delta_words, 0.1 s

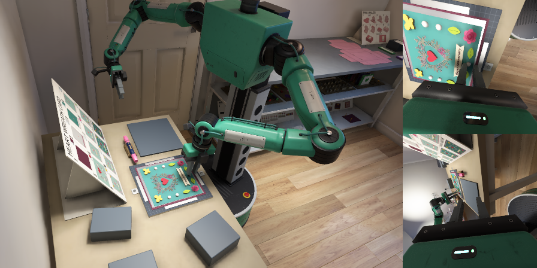R -269 721 1145, 39 44 -81, -18 90 40, 31. L 72 778 761, -13 99 -5, 89 14 44, 15. Base. Camera 1666, 9 62 78, 99 -14 0

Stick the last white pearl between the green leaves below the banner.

R right 0 tipaway 0 L right 3 away 2 tipaway 2 tipright 6 B500500500
